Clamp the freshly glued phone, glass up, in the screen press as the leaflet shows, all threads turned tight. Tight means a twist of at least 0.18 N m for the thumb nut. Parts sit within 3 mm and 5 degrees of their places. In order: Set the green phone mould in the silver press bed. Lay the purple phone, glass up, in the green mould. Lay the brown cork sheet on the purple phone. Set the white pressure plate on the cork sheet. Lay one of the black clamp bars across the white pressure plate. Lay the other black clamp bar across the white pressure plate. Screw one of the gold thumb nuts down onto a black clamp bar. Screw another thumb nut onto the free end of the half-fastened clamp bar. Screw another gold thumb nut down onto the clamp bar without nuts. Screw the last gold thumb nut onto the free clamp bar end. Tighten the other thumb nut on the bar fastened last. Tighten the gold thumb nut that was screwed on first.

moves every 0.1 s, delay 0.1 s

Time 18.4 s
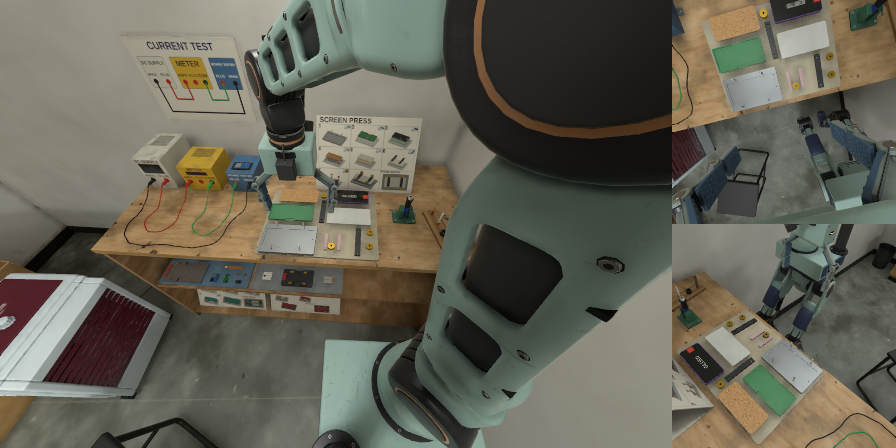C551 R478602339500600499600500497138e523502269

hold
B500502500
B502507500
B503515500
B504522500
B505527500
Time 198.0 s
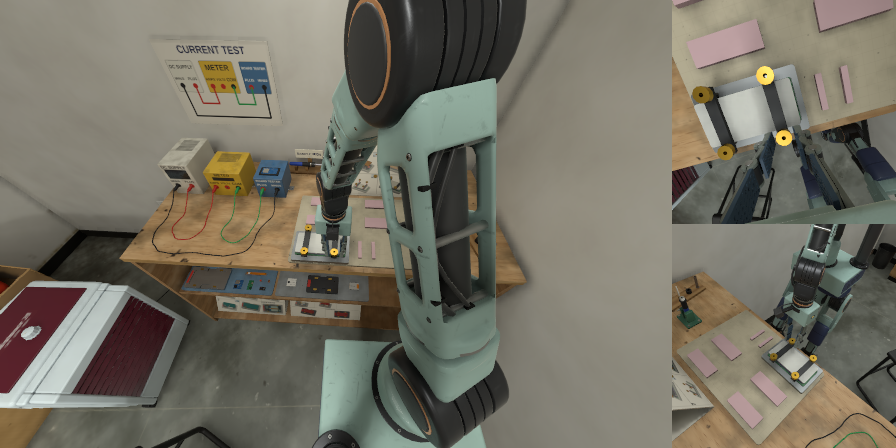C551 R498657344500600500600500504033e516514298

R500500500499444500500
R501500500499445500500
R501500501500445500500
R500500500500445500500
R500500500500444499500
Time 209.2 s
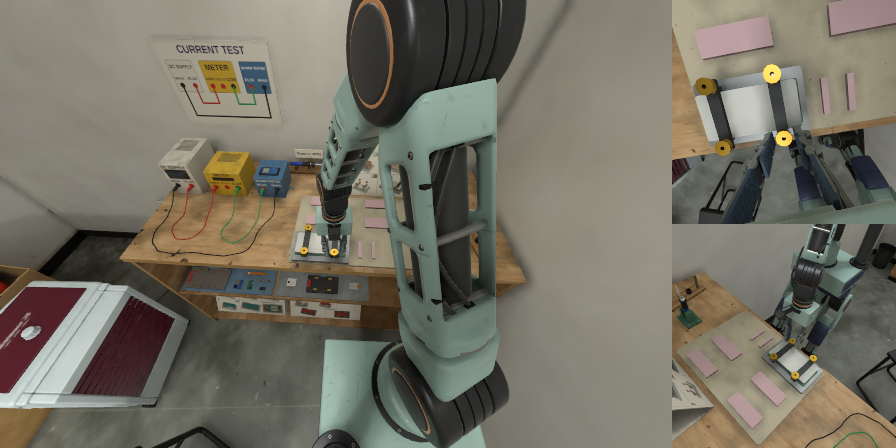C551 R498657344500600500599500514033e515514298

R500500500499445500500
R501500500499445500500
R501500500500445500500
R500500500500444500500
R500500500500445499500
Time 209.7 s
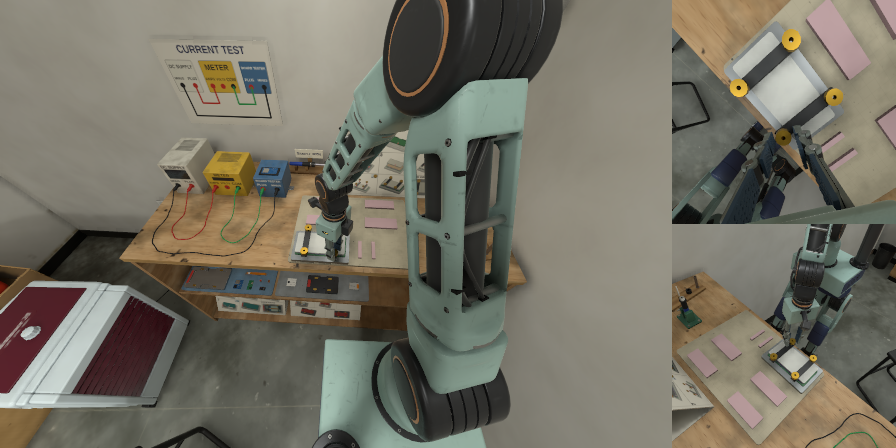C551 R498657344500600500547500588033e523514301

R500500500500445499500
R500500500500453500486
R501501500500491500500
R500501500500532500500
R499500500500553501500
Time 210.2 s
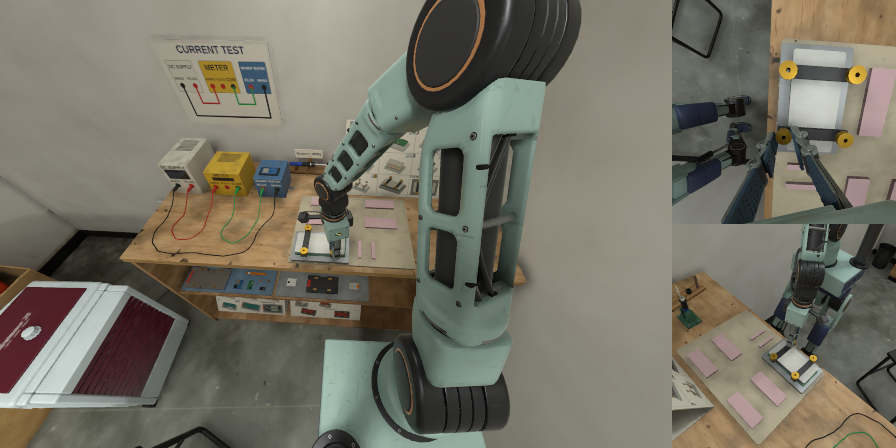C551 R498657344501600500480500598025e529515304

R499500500500557501500
R499500500500556500493
R499500501500555500504
R499500501501556500500
R499500501501555500500
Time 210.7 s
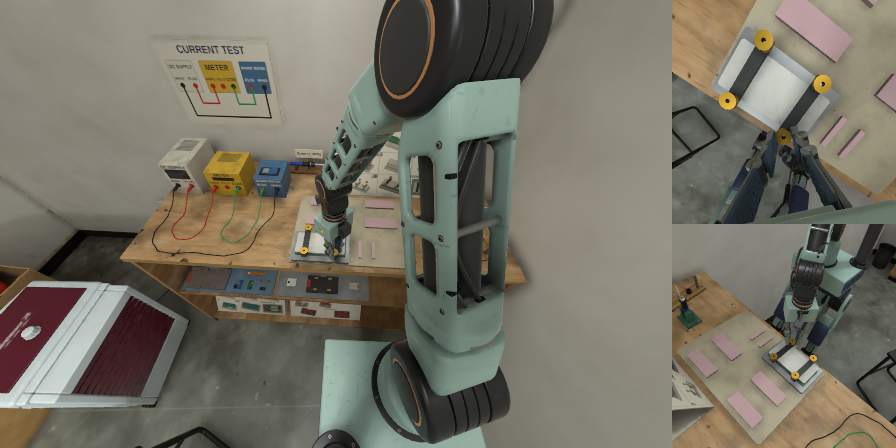C551 R498657344500600499568500573024e521514301

R499500501501555501500
R499500501501555501500
R500500501500556500500
R500500502500555500500
R500500501500556500500
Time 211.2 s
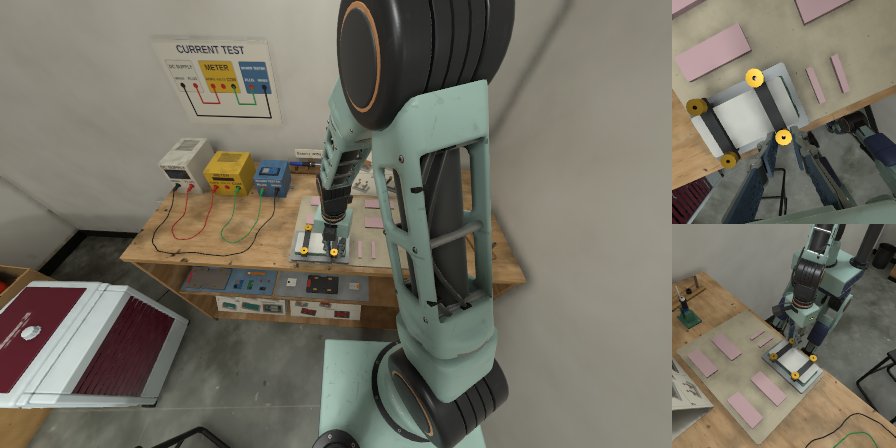C551 R498657344500600499595499468024e513514298

R500500501501556500500
R500500501501556500500
R500500501501556500500
R501500500500555500500
R501500500500555500500
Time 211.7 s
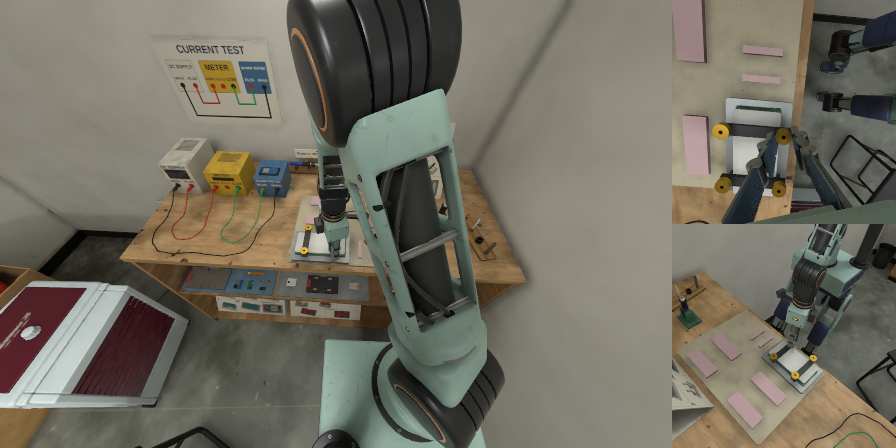C551 R498657344500600500520499402024e505515294

R501500500500556500500
R500500499500556500500e479506491
R500500499500556500500
R500500498499554500500
R500500498499555500500
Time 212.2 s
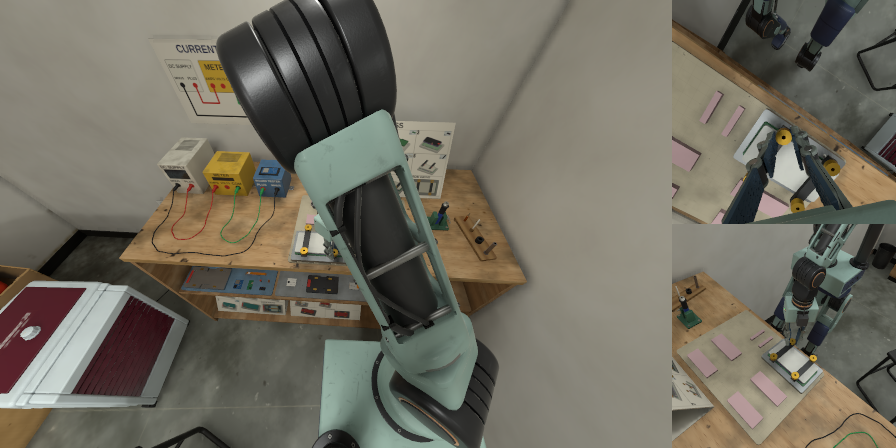C551 R498657344500600500424500434024e496517290

R499500498499551500500
R499500498499532500500
hold
R498500498499501500500
hold
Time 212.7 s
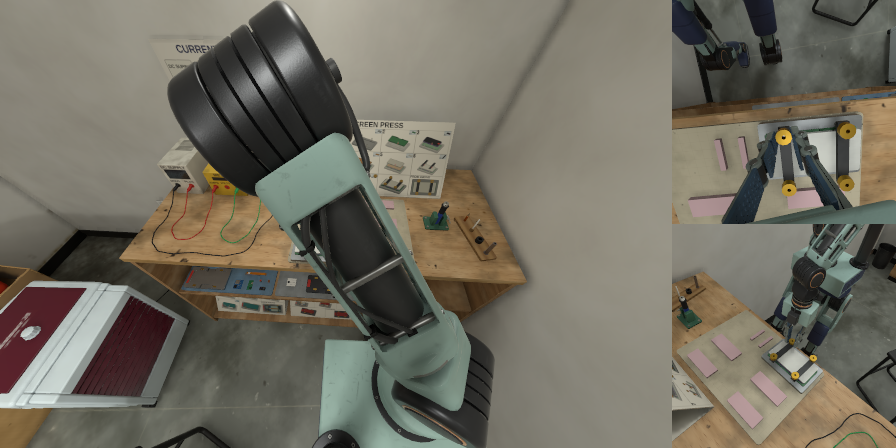C551 R498657345500600500401500489024e488520287

hold
R500500500500500500500
hold
hold
hold
R499500499500475500510
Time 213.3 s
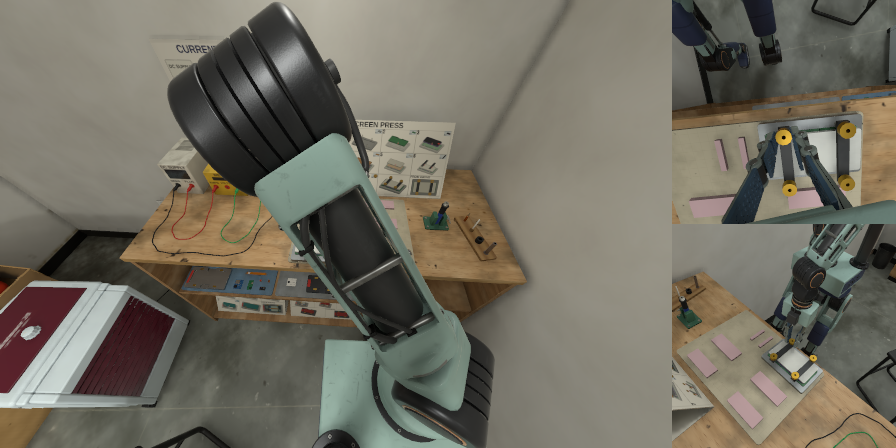C551 R498657345500600500401500490024e488521288

R499500498500452500508
R499500498500444500500
R500499499500445500500
R500499500500445499500
R500500501500445500500
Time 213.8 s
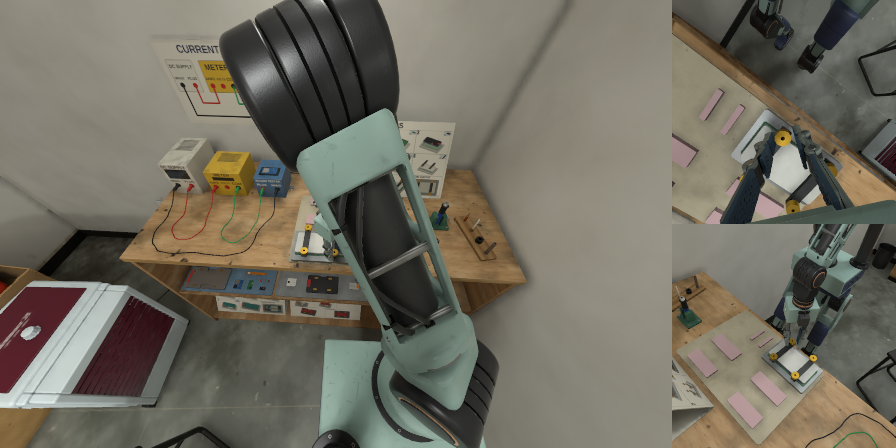C551 R498657344500600500445500417033e496517290

R500500500500445500500
R501500500500445500500
R500500500500445500500
R500500500500445500500
R501500500500445500500
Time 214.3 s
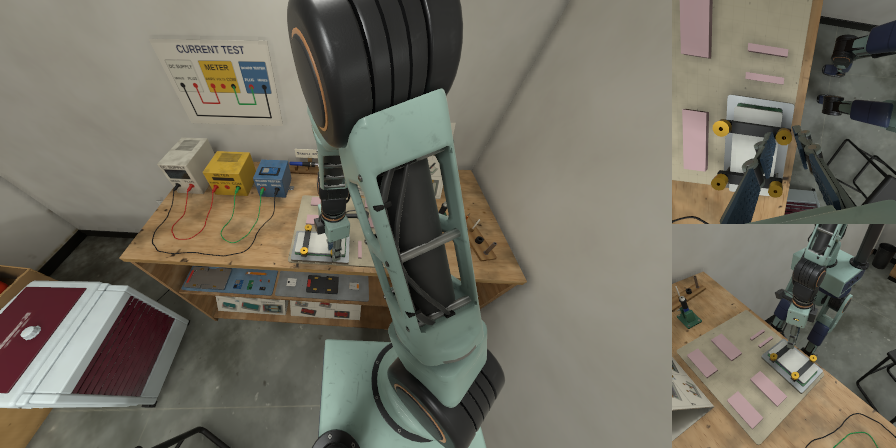C551 R498657344500600500544500410033e505515294

R501500500500445500500
R500499500500444500500
R500499500500444499500
R500500500500445499500
R500501500500445500500
